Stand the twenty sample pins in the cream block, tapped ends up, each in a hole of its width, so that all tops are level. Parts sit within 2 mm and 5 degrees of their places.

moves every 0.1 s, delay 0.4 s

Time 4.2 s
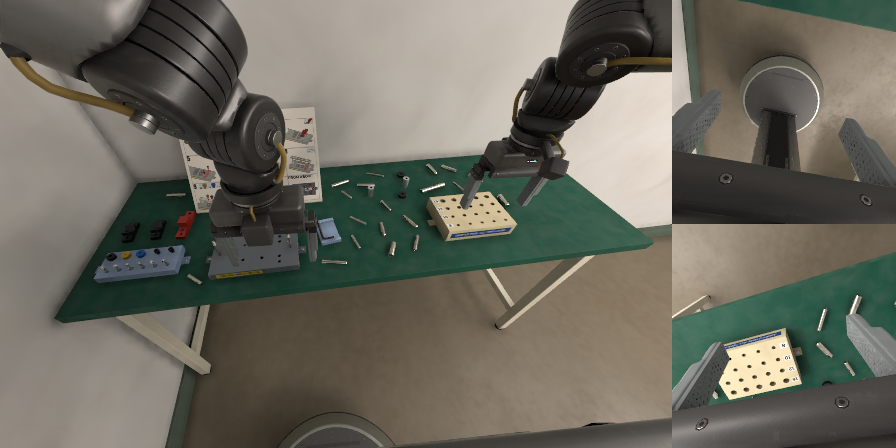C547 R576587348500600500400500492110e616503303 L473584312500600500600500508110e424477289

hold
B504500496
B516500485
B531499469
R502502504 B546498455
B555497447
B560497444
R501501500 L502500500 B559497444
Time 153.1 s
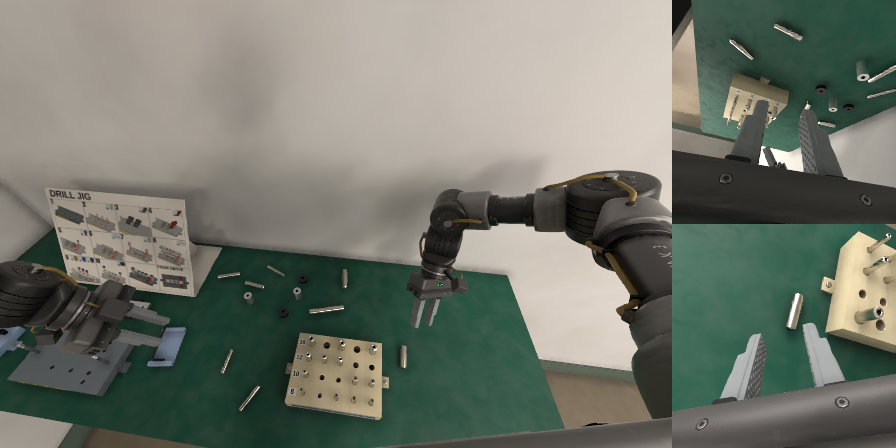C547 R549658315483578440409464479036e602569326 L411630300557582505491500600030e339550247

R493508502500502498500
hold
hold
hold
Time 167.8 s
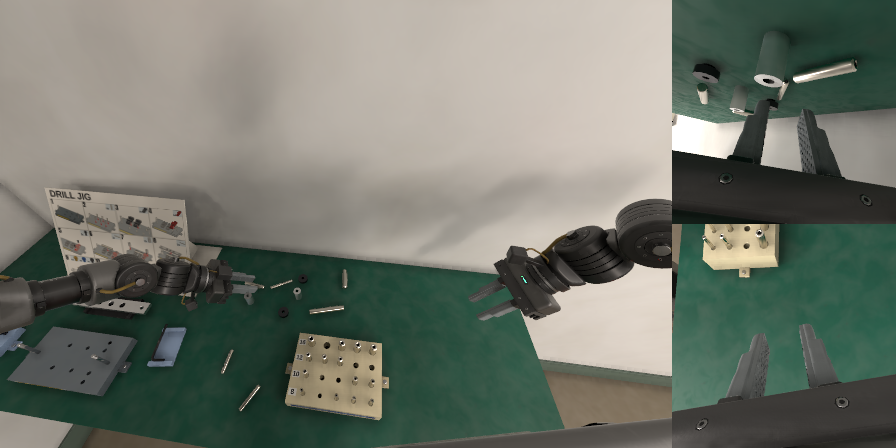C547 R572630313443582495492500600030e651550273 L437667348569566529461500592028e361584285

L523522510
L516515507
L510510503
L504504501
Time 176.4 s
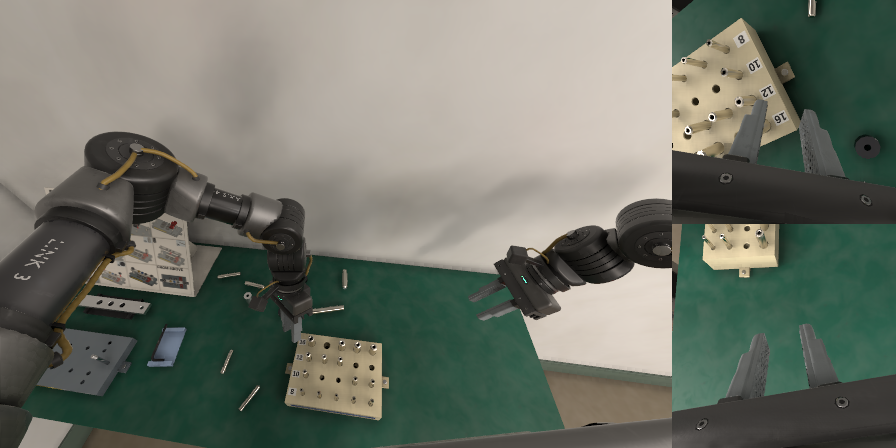C547 R572630313443582495492500600030e651550273 L469656311499592460441532575032e425555325

L460508551517530489500e463509488
L462507547514525492500
L467505541511518495500
L476503530506509498500e491508497
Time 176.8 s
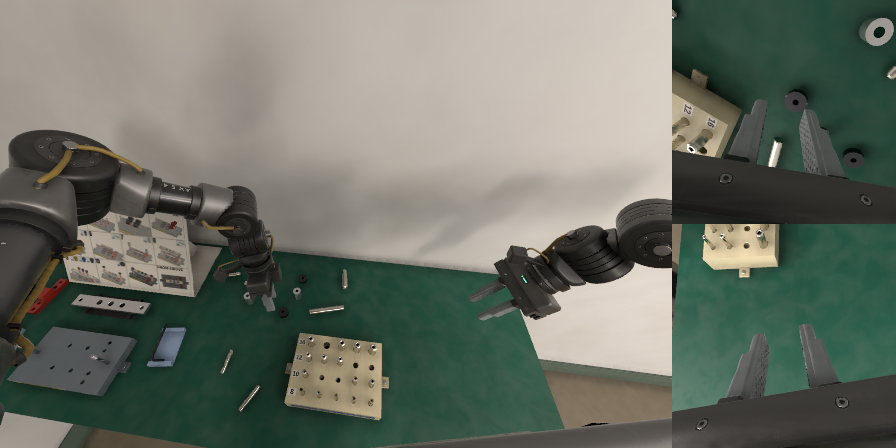C547 R572630313443582495492500600030e651550273 L452660332510598482493519598032e406552322

L485501520503503499500e494508497
L493501509e496508498
hold
hold
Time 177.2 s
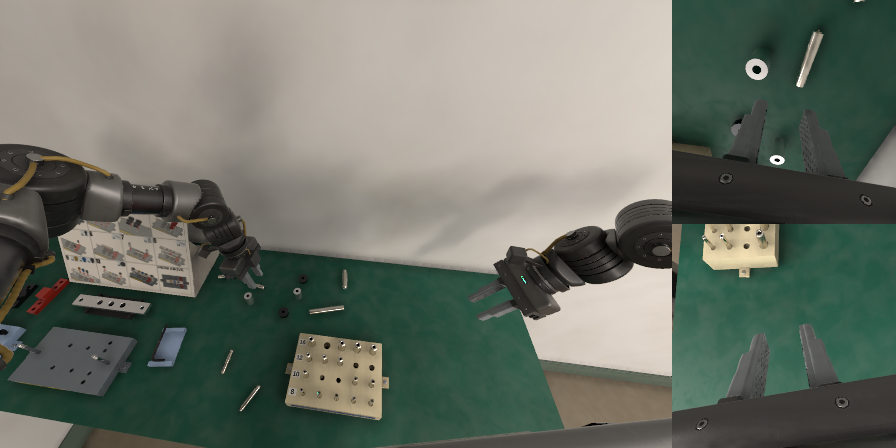C547 R572630313443582495492500600030e651550273 L438663350516598495525501597032e395555318

hold
L503517498500500500492
L505532497
L506539496499501500500
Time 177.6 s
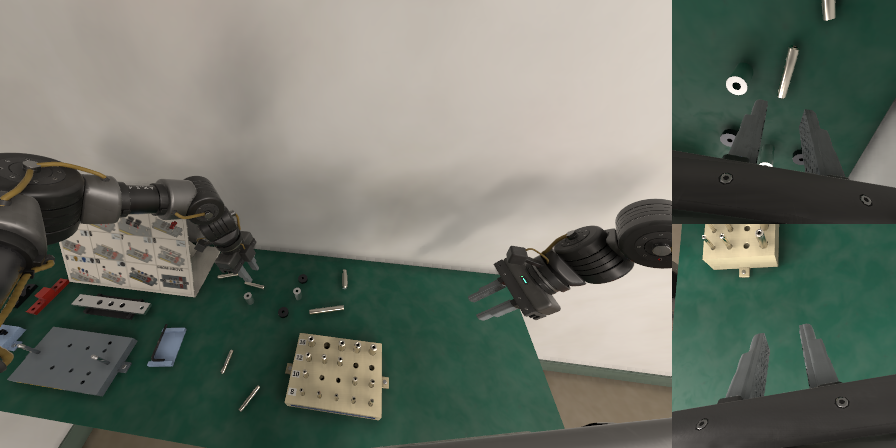C547 R572630313443582495492500600030e651550273 L435663354517598496526500597032e393557317

L505531499
L504523499
L502514499
L501507500
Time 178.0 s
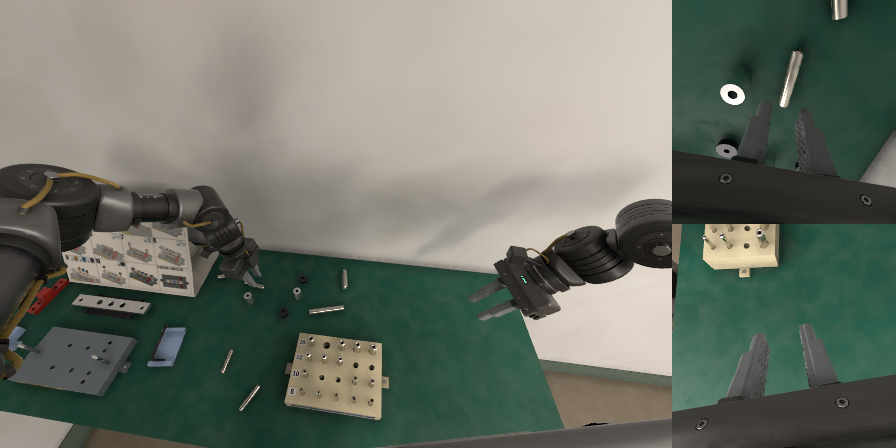C547 R572630313443582495492500600030e651550274 L436669353517598495526500597024e394562318

L500503500501500500476
hold
hold
hold
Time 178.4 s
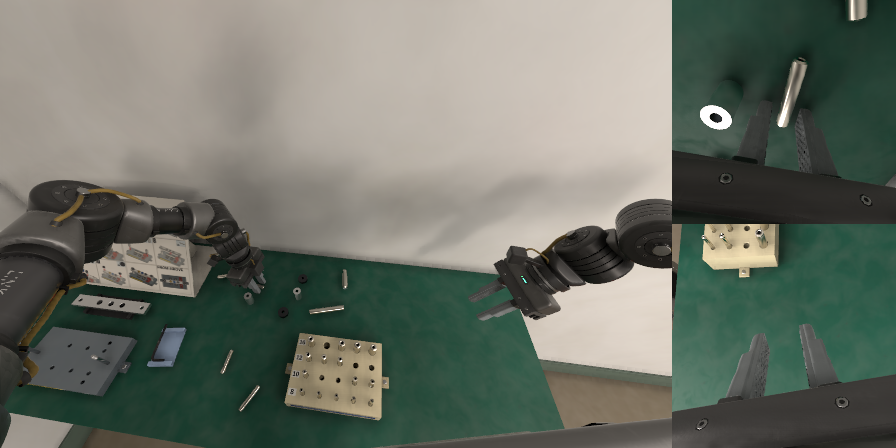C547 R572630313443582495492500600030e651550273 L438679353517598495527501596024e399569318

hold
hold
L499489502500495501500
L497478505500488501500
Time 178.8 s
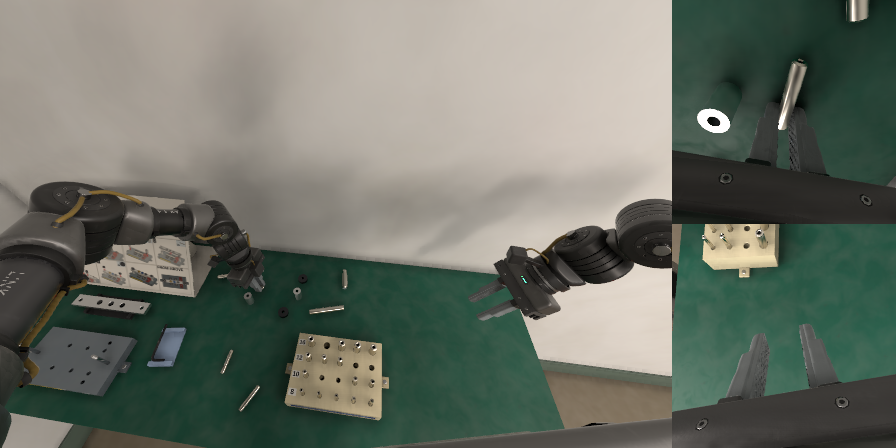C547 R572630313443582495492500600030e651550273 L438680353517598496526500596011e399570318

L494475510500474501500
L491482512500462501500
L491491513500455501500
L491499513500455500500
L492507513501457499500
L492514512501462499500
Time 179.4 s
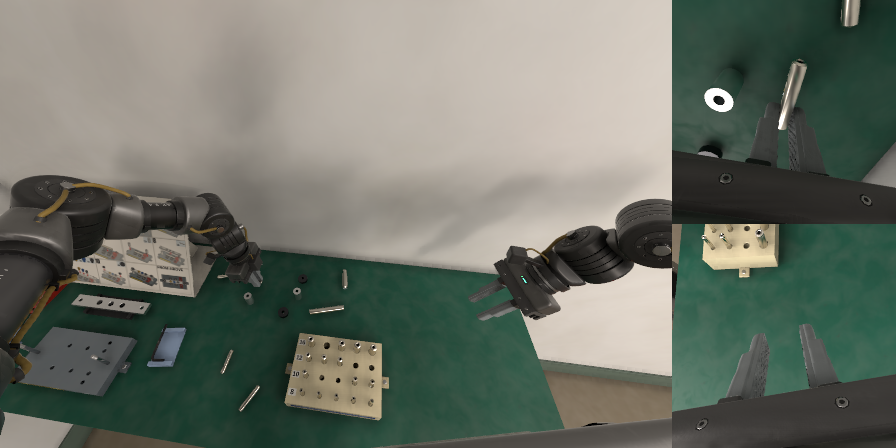C547 R572630313443582495492500600030e651550273 L437673355516599498510500599011e395566317

L495518508501474499500
L497518505501487500500
L499513502
L500508501500500500500
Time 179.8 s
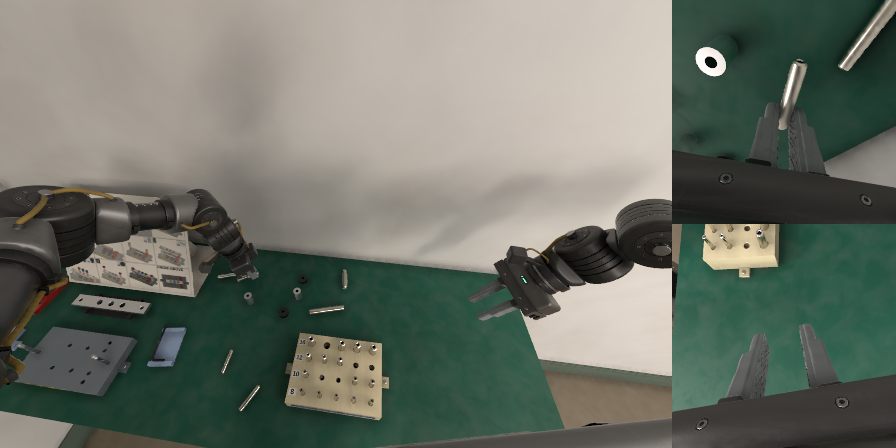C547 R572630313443582495492500600030e651550273 L434672359514599506458500591011e391569315

hold
hold
hold
L499500500500500500510
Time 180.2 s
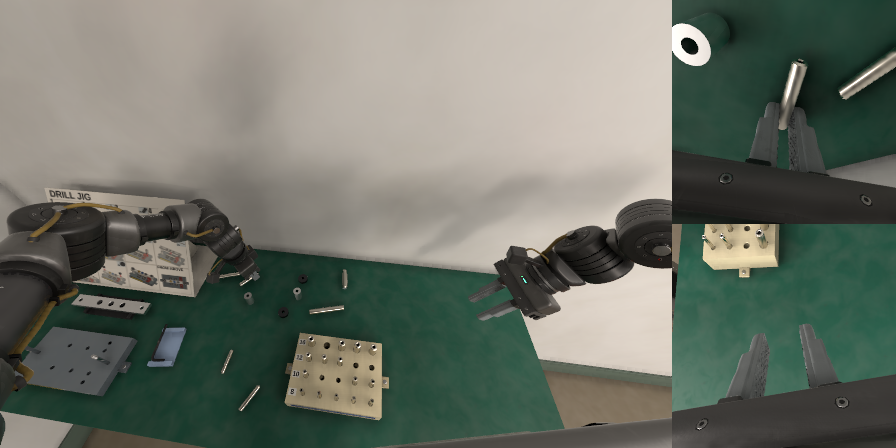C547 R572630313443582495492500600030e651550273 L432679362512599512432500573011e392575313

L500500500500500500507
hold
hold
L499498499
L499488499
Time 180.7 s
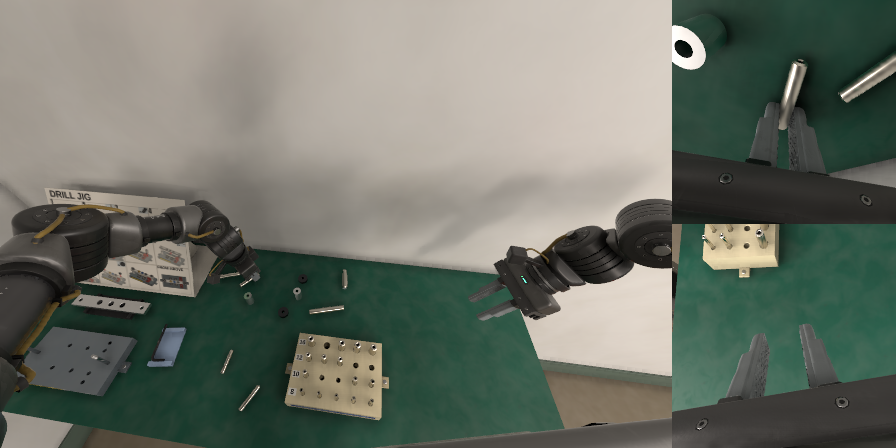C547 R572630313443582495492500600030e651550273 L432680362513599512432500574011e393576314

L498477498
L496472496503500497500
L492474493506500493500
L486481488512500487500
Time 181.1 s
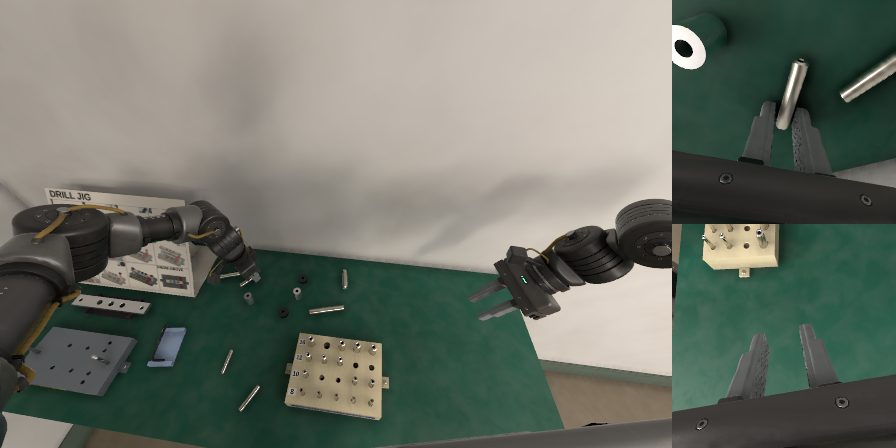C547 R572630313443582495492500600030e651550273 L432680362513599511432500574018e392576313

L483487485517500481514
L479495480520500477500
L479498480520500477500e445518434
L478501480519500479500e459517441
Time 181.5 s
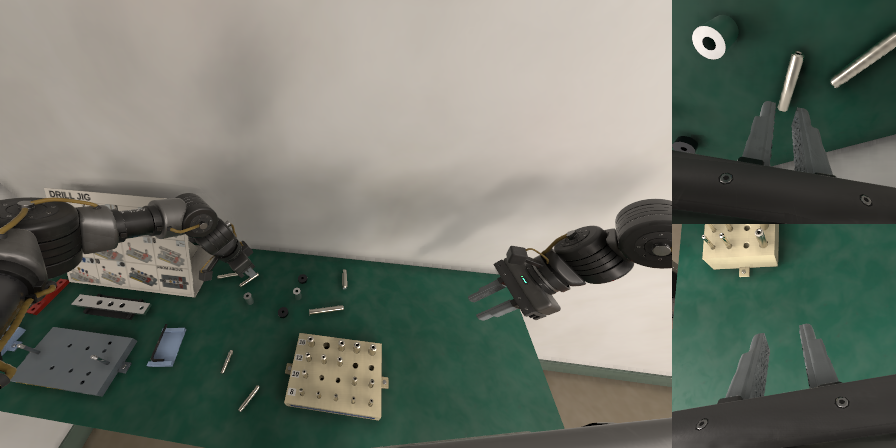C547 R571630313443582495492500600030e651550273 L430670360516597515432500574018e383571310

L480501482516500482500e471516450
L482501484512500487500e481512462
L486500487507500492500
L491500492504500496500
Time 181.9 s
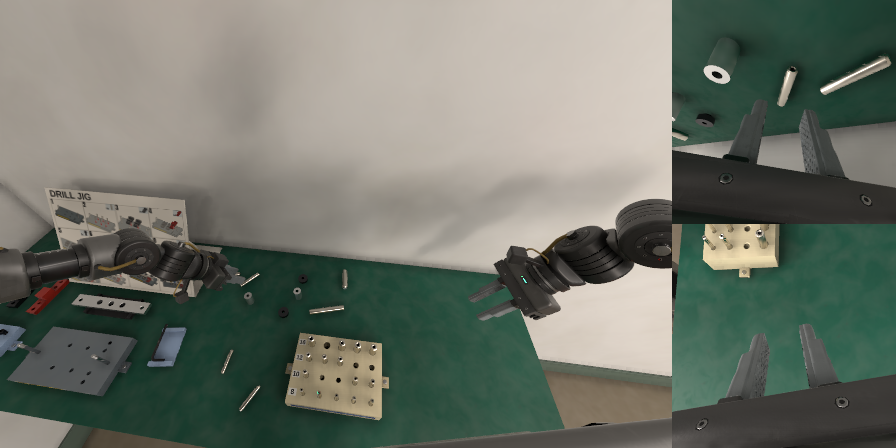C547 R572630313443582495492500600030e652550274 L423667354541583538432500573032e361575288

hold
hold
hold
hold
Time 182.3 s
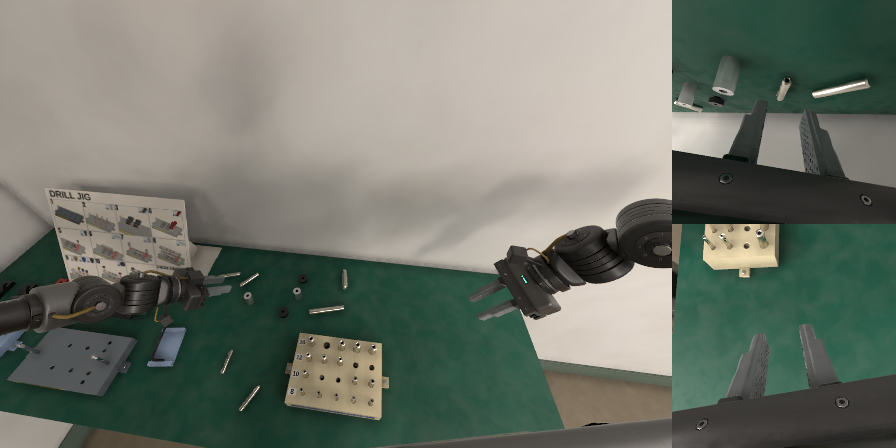C547 R572630313443582495492500600030e651550273 L416667348555567550432500573032e351579273

L510511509500500500492
L520522517
L524526520499500500500
L519522518
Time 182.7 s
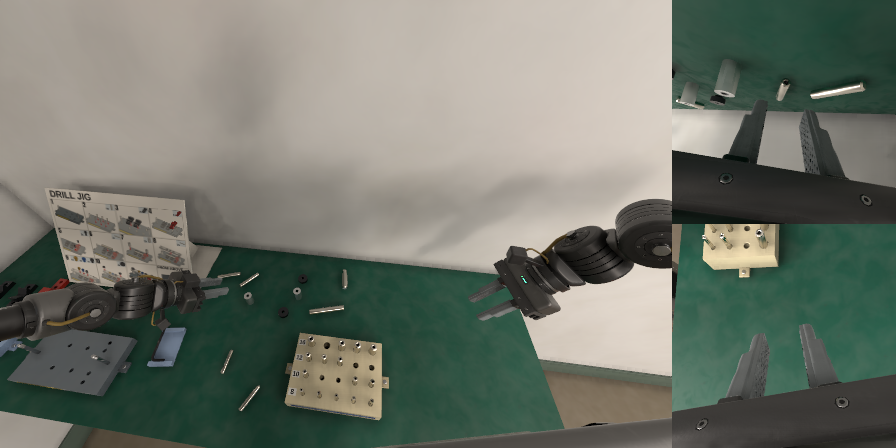C547 R572630313443582495492500600030e651550273 L415667347556565551432500573032e351579271

L513515512
L508509507
L503504502
L501502501500500501476
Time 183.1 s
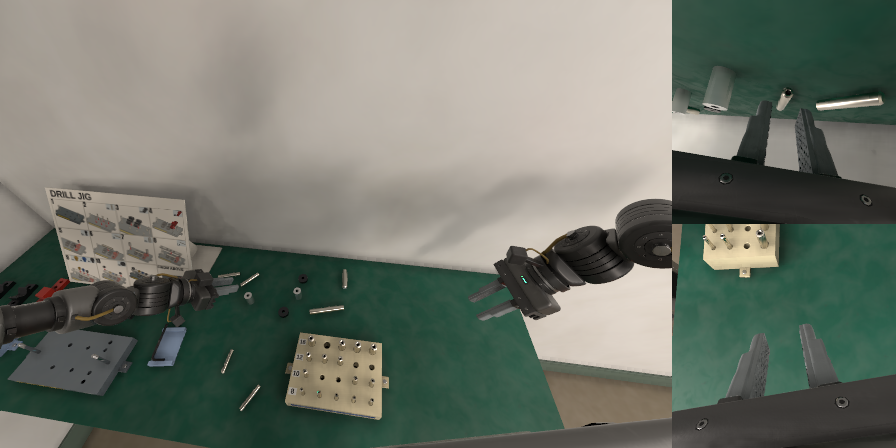C547 R572630313443582495492500600030e651550274 L420672351556565551432500574024e357585278

hold
hold
hold
hold
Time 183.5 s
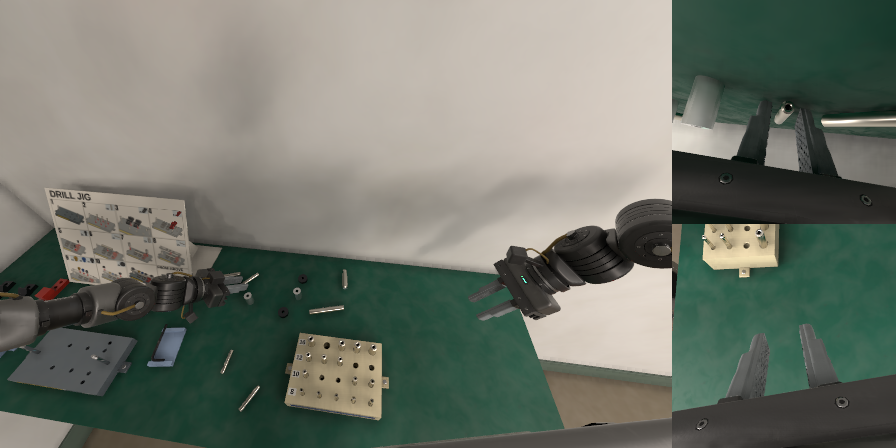C547 R572630313443582495492500600030e651550274 L425678356556566551432501573024e361589281

hold
hold
hold
L503487497
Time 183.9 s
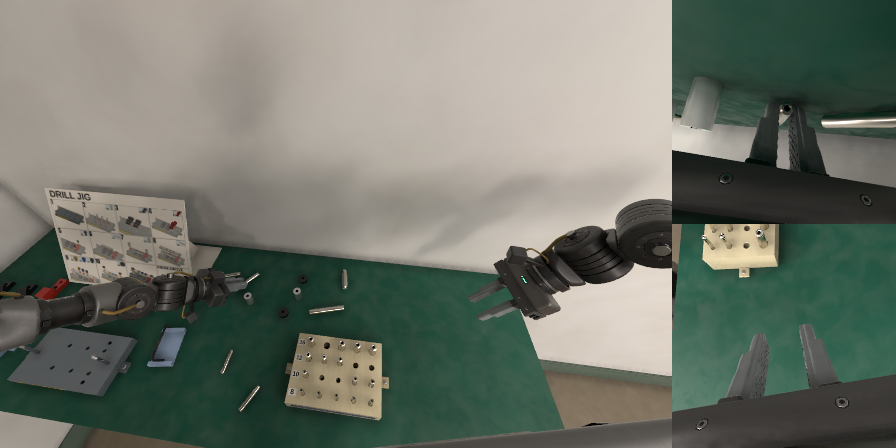C547 R572630313443582495492500600030e651550273 L425678356555566551432500573011e361589282

L507472494500499499500
L515456489495496495500
L524449483488491491500
L533448477481486487500
L540453472474482484500e495478505
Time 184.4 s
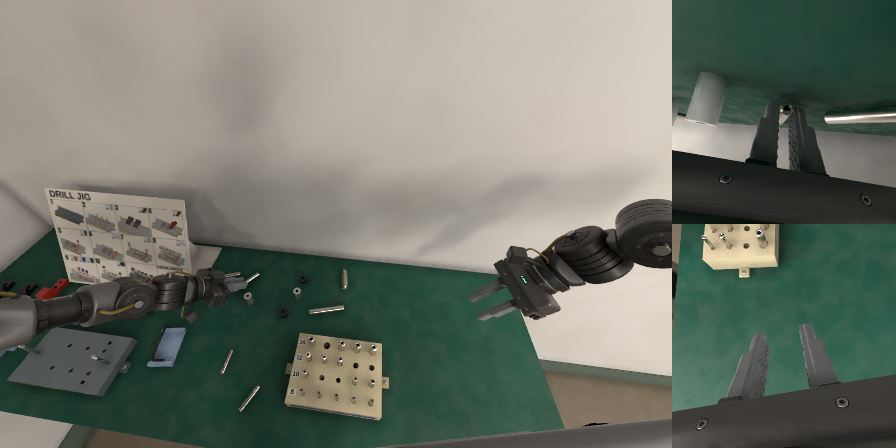C547 R572630313443582495492500600030e651550273 L426675355555566551432500573011e361588281

L545460468469479482500e501483511
L547465467466476481500e507488516
L550471464464473482500e512492521
L551476463462472483500
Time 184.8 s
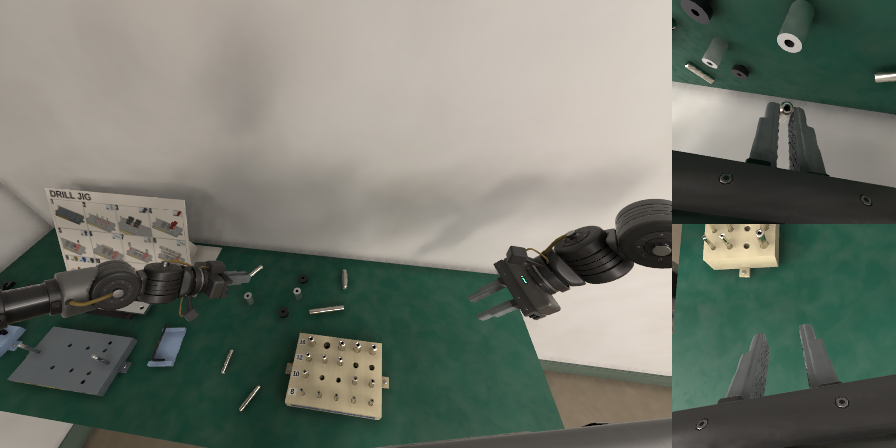C547 R572630313443582495492500600030e651550274 L436656348557568547424522561011e355579279

L552480462461471484500
L553484462459470485500
L553489462459470487500
L553493462459469489500e540501537
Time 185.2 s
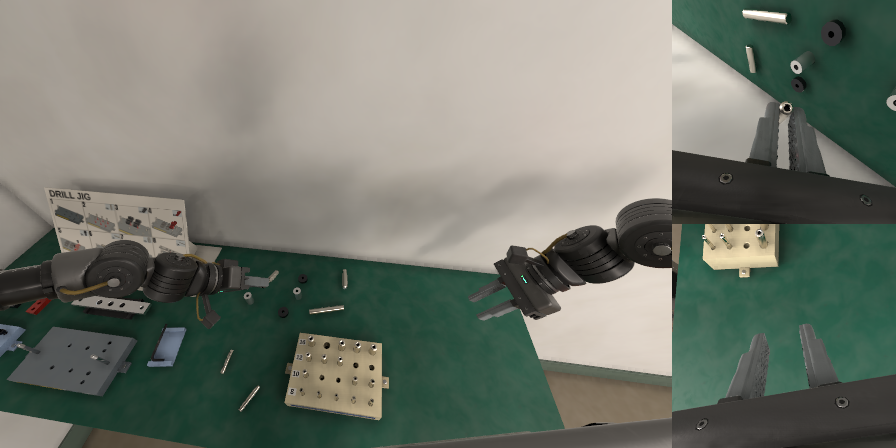C547 R572630313443582495492500600030e651550273 L452644336560571536420556521011e357574284

L553498461458469492500
L552503461458469494500
L552510461459469495500
L550517462462471497500
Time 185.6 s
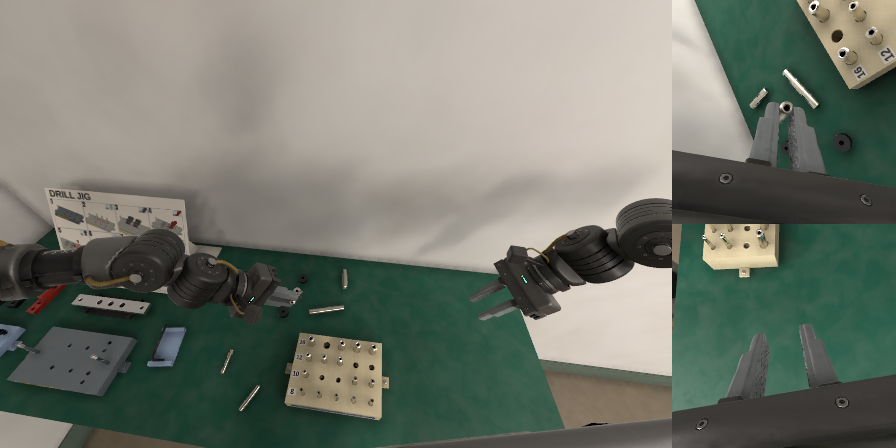C547 R572630313443582495492500600030e651550273 L475637320564574519441564450011e367574296

L544526467469477498500
L533531475479484500500
L520531484489492500500
L510524492e510520494
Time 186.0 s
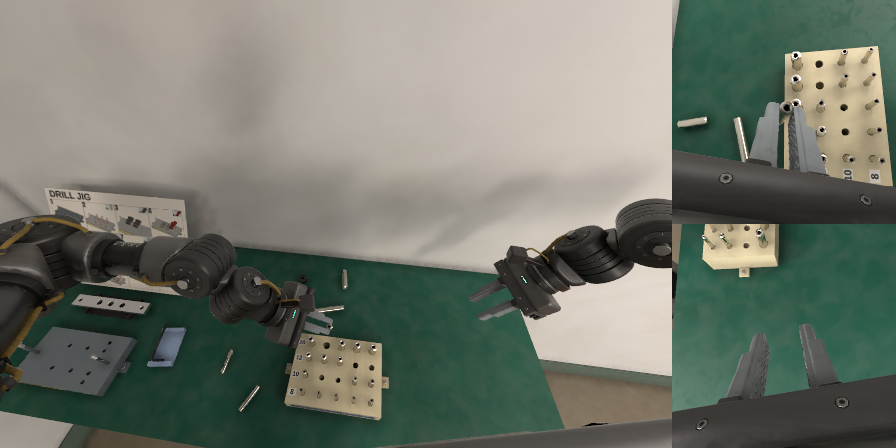C547 R572630313443582495492500600030e651550273 L496640304565576504477525406011e386578309

L503513498
L500505499
hold
hold
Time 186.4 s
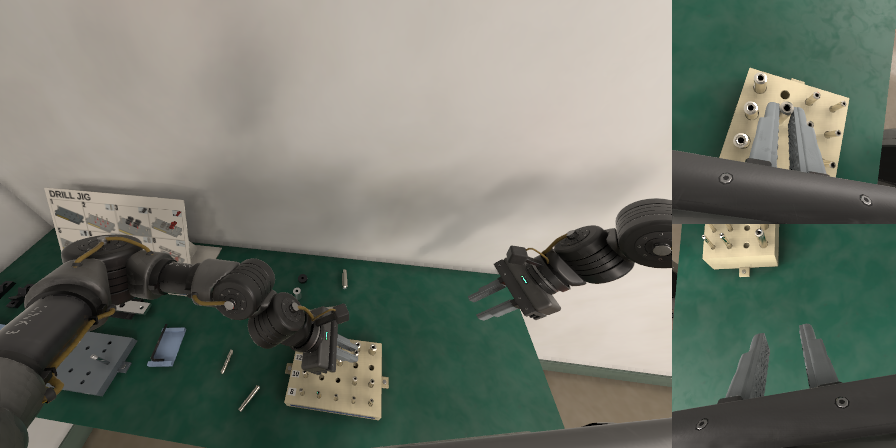C547 R572630313443582495492500600030e651550273 L508651295565576497496500400011e401591311

hold
L499501501
L499503501499500500500
L500505501
L500505500
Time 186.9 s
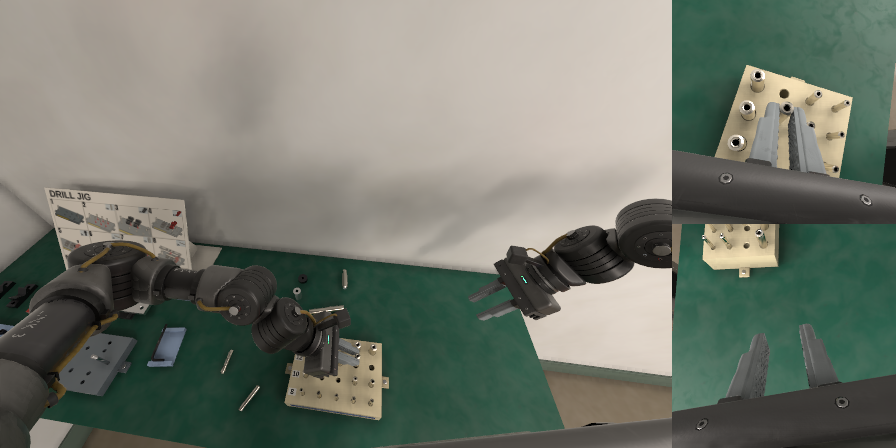C547 R572630313443582495492500600030e651550273 L508654295565576497496500400011e401593310

L500506500
L500506500
L500506500
L500505500
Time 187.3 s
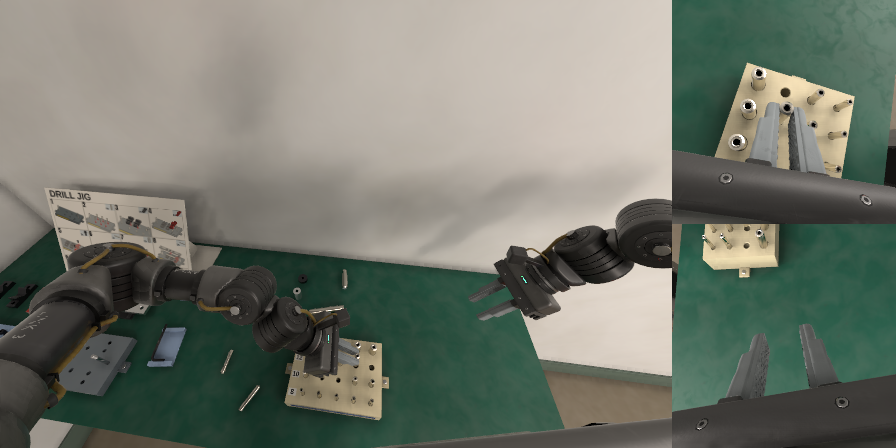C547 R572630313443582495492500600030e651550273 L508655295565576496496499400011e401594310

L500505500
L499506500
L499506500
L499506500
